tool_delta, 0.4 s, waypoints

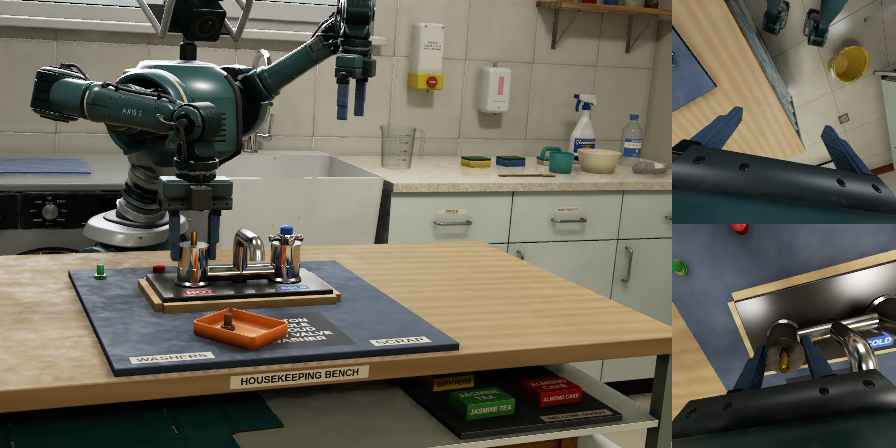R -207 372 1513, 0 100 0, 93 0 37, 48. L 42 181 2054, 0 100 0, 31 0 95, 110. Base. Camera 458, 1 20 98, 100 -6 0

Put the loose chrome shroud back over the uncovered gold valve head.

R499500499501500500526 L500500500 B500500500
